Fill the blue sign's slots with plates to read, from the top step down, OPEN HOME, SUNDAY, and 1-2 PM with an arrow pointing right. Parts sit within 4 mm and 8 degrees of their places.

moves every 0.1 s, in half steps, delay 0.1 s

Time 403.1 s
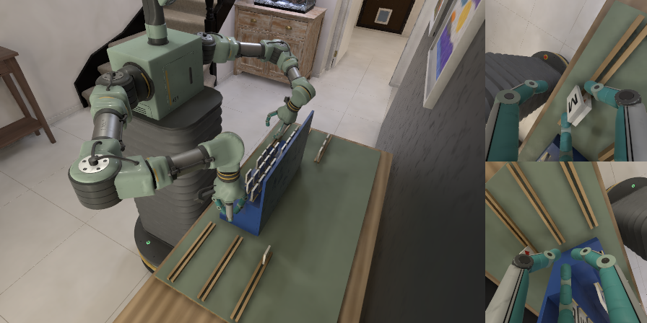C542 R499663377504600497497503600019t500482646i516509647m485508646e433601347 L547687518464591519582521554065t500541646i535480647m465480646e544616571

hold
Lt500492500i492504500m507504500
Lt500488500i489506500m510506500
Lt500488500i489506500m510506500
Lt500498500i497502499m502501500
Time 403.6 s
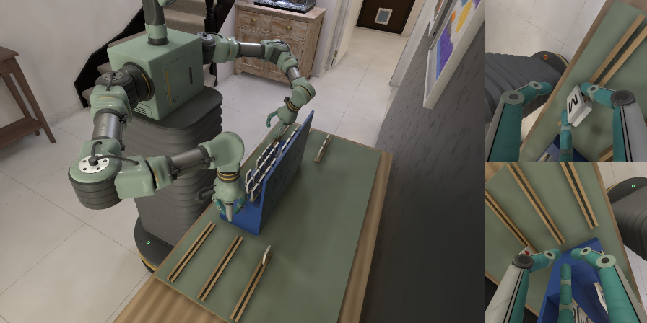C542 R499663377504600497497503600019t500482646i516509647m485508646e433601347 L547687518464591519582521554049t500532647i528484647m471483647e544616571

Lt500495499i493504498m507504498
Lt500499500i499501500m501501500
Lt500495499i495503499m505503499
Lt500493498i493504497m507505497
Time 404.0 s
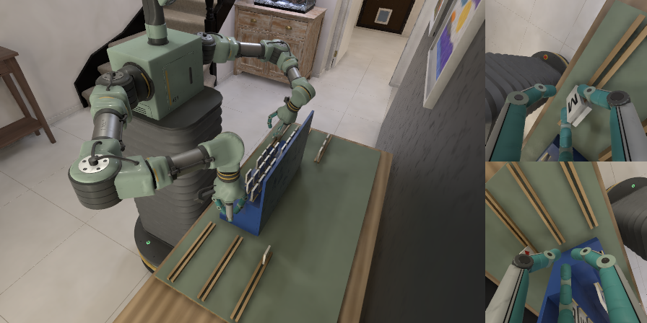C542 R499663377504600497497503600019t500482646i516509647m485508646e433601347 L547687518464591519582521554040t500529646i523487646m475485646e544616571

Lt500491497i490506496m511507496
Lm509507496
Lt500492497m509509496
Lm507510497
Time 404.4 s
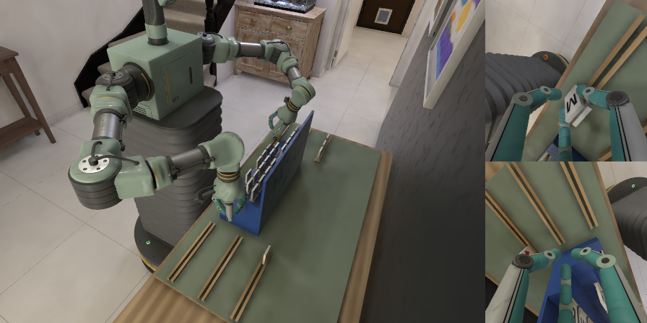C542 R499663377504600497497503600019t500482646i516509647m485508646e433601347 L547687518464591519582521554030t500526646i514492643m479484645e544616571

hold
hold
L496492502
L495484503499500498500t500493498i501500501m505510497
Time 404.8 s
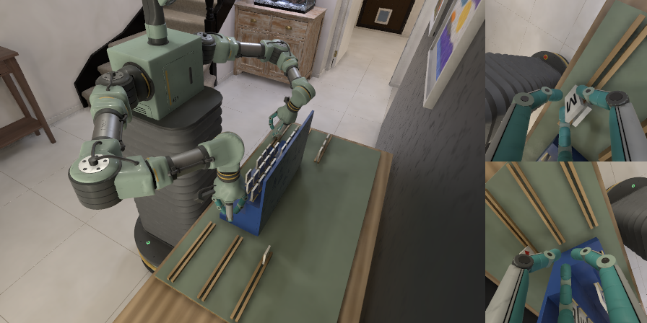C542 R499663377504600497497503600019t500482646i516509647m485508646e433601347 L547687518464591519582521554029t500526646i513493642m479484646e544616571

L494478506498498496500i501499501
L495472507497498495500t500494498m504510497
L494464515497498490500t500494498i501499500
L496458522494498485500i502499501m503508498
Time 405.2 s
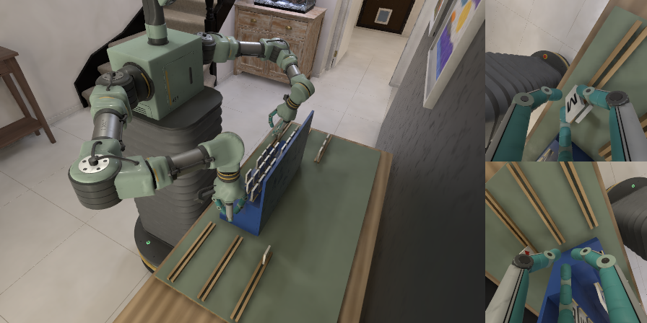C542 R499664377504600497497503600019t500482646i516509647m485508646e433601347 L547684518466592518582520554030t500527646i514492643m478485646e544615573

L500456534492496481500
L507460542490496478500
L515468549489496476500m505508497
L520478550488496474500
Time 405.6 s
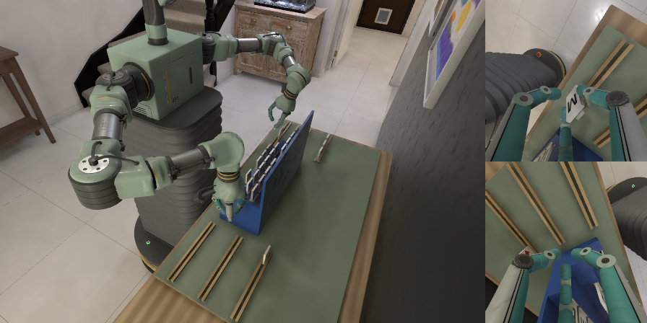C542 R499663377504600497497503600019t500482646i516509647m485508646e433601347 L547678523476596513582513555032t500527646i515491644m477486646e540611580

L528488551488496474500
L531500549488496474500
L534510545489496476500
L534520538489496476500
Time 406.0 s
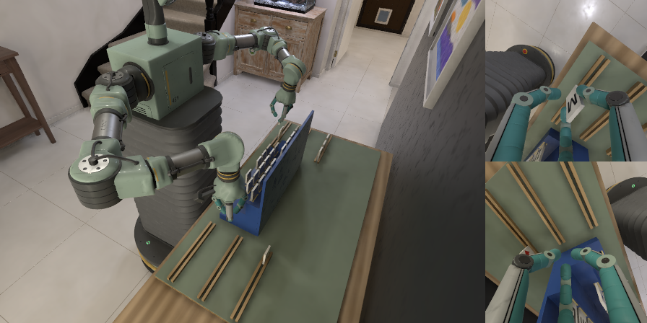C542 R499663377504600497497503600019t500482646i516509647m485508646e433601347 L552677531489599506582505556032t500527646i515491644m477486646e533608591

L532526530491496480500
L529530523493498483500
L522526515495498487500
L514520508
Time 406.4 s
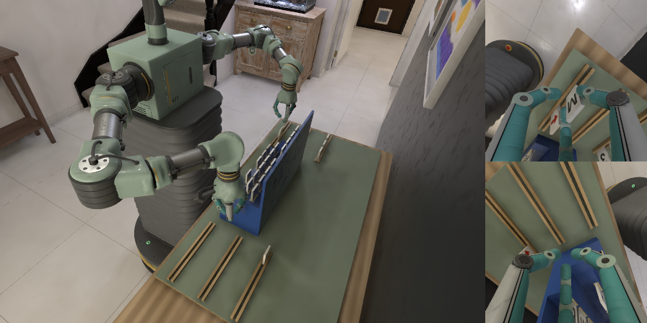C542 R499663377504600497497503600019t500482646i516509647m485508646e433601347 L558681536500600502582499558032t500527646i515491644m477486646e527609597

L507512505499498494500
L504508503
hold
L500500500499500498500
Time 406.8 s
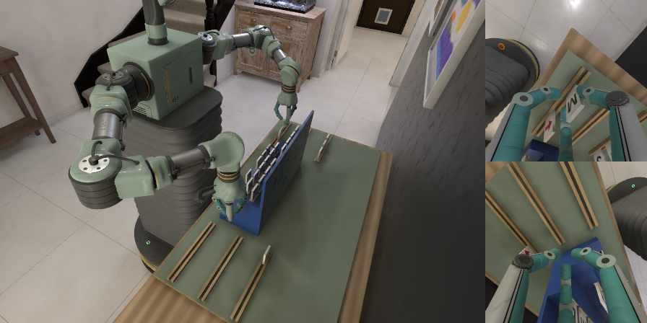C542 R499663377504600497497503600019t500482646i516509647m485508646e433601347 L560684537503600501581497559032t500527646i515491644m477486646e526609598

hold
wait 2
L497496499500502500500
L496498502501506502500
L496498502500512504500
